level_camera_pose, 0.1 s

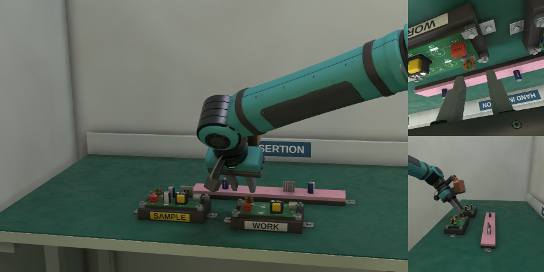R 76 407 1203, 22 76 61, -94 0 34, 29. Camera 491, -1 24 97, 100 2 0
R519602551522576561406500534029

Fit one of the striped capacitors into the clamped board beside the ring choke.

R515602565538578549421500561029
